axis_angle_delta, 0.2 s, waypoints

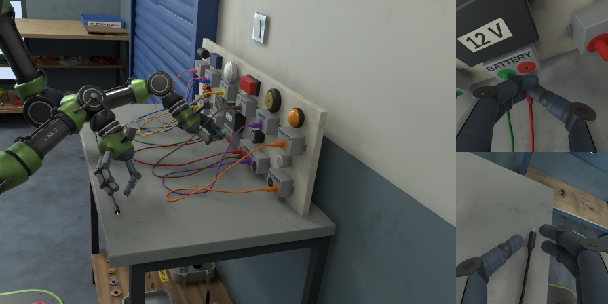R 371 -212 48, -6 -82 -57, -89 -22 40, 20, tips 0 -19 145, 12 18 146, -12 18 146. L 708 66 52, 82 8 -56, -19 -90 -40, 0, tips 0 3 142, 12 -1 144, -12 -13 148. Base. Camera 229 -1190 580, 35 85 -39, 93 -34 9

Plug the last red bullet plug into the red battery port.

right position: 0.0 0.0 0.0; gripper: 2.0; thumb: 0.0 0.1 0.0; index: 0.0 0.0 0.0; middle: 0.0 0.0 0.0
left position: 0.1 0.0 0.0; rotation: -0.02 0.90 0.43 1.2; thumb: 0.0 -1.1 -0.6; index: 0.0 0.5 -0.3; middle: 0.0 1.6 -0.6
base: 0.0 0.0 0.0
